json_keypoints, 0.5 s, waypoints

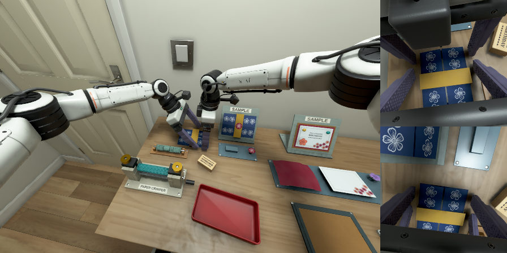R 541 -59 23, 0 0 -100, -99 14 0, 114. L 546 -20 27, -8 -57 -82, -99 14 0, 118. Base. Head 1 44. Camera 153 2 457, 72 2 -69, 2 -100 0
{"right": {"points": [540.7, -59.2, 142.5, 606.9, -68.9, 22.5, 474.2, -49.8, 22.6]}, "left": {"points": [556.0, 47.8, 125.6, 477.6, -10.2, 27.2, 614.4, -29.8, 26.9]}, "base": [0.0, 0.0, 0.000], "head": [0.025, 0.765]}

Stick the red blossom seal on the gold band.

{"right": {"points": [484.2, -116.6, 183.4, 530.0, -123.3, 63.3, 438.0, -109.9, 63.5]}, "left": {"points": [565.2, 115.1, 183.3, 487.0, 57.0, 84.9, 623.9, 37.3, 84.8]}, "base": [-0.1, 0.0, 0.000], "head": [0.023, 0.765]}
